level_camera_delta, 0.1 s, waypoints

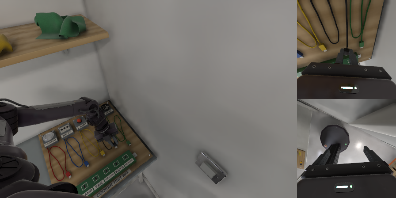R 246 690 -62, 0 100 0, 92 0 -39, 110. L -188 738 382, 28 95 -12, 90 -22 36, 17. Base. Head 23 46. Camera 795, 0 72 70, 100 0 0

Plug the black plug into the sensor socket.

R500500500500500500500 L504494496513509497483 B500500500 E497501
